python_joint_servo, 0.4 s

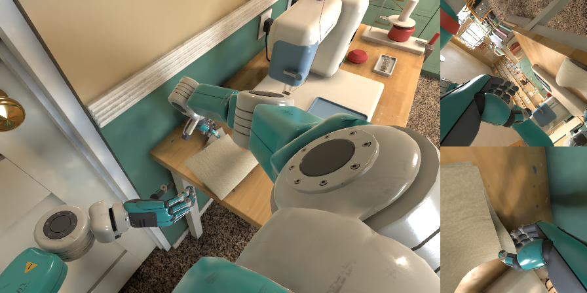R joints 47 45 -47 49 40 -76 -1, 322 -382 790, -65 -31 -70, 76 -20 -62, 17, tips 10 17 82, 14 44 83, 2 44 83, -8 45 80, -18 46 72. L joints 54 8 -82 78 -50 50 10, 241 -169 899, 14 -96 -26, 99 14 0, 30, tips 10 -11 82, 14 -51 83, 3 -51 83, -8 -51 80, -18 -53 72. Torso joints 370. Head -55 52. Camera 82 -64 1253, 35 -50 -79, -82 -57 0
right.servo_j([0.815, 0.786, -0.818, 0.852, 0.696, -1.329, -0.013])
right.gripper.move(0.017)
right.move_thumb(0.010, 0.017, 0.082)
right.move_index(0.014, 0.044, 0.083)
right.move_middle(0.002, 0.044, 0.083)
right.move_ring(-0.008, 0.045, 0.080)
right.move_little(-0.018, 0.046, 0.072)
left.servo_j([0.942, 0.137, -1.423, 1.357, -0.870, 0.877, 0.181])
left.gripper.move(0.030)
left.move_thumb(0.010, -0.011, 0.082)
left.move_index(0.014, -0.051, 0.083)
left.move_middle(0.003, -0.051, 0.083)
left.move_ring(-0.008, -0.051, 0.080)
left.move_little(-0.018, -0.053, 0.072)
torso.move(0.370)
head.move(-0.960, 0.908)

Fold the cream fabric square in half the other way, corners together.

right.servo_j([0.828, 0.782, -0.799, 0.846, 0.686, -1.280, 0.014])
right.gripper.move(0.016)
right.move_thumb(0.010, 0.018, 0.082)
left.gripper.move(0.031)
left.move_thumb(0.010, -0.011, 0.083)
left.move_index(0.013, -0.051, 0.083)
left.move_ring(-0.009, -0.051, 0.081)
head.move(-0.962, 0.905)
